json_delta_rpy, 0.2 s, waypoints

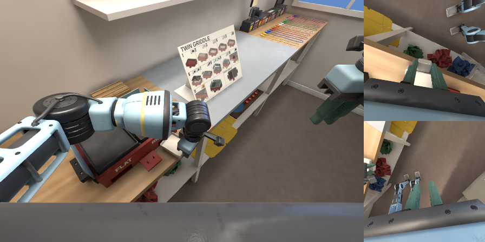R 359 -327 293, 1 0 -100, 0 -100 0, 21. L 410 -29 40, 4 6 -100, -83 56 0, 31. Base. Head 0 50. Camera 137 0 548, 64 0 -77, 0 -100 0

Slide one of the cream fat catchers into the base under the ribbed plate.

{"right": {"position": {"x": -0.1, "y": -0.1, "z": 0.2}, "rotation": {"roll": -0.2, "pitch": -0.4, "yaw": 0.0}}, "left": {"position": {"x": 6.6, "y": 6.6, "z": 0.8}, "rotation": {"roll": 0.0, "pitch": 0.1, "yaw": -1.4}, "grip": 0.00}, "base": {"forward": 0.7, "left": -0.3, "turn_left": 0.0}, "head": {"pan": -0.1, "tilt": 0.0}}
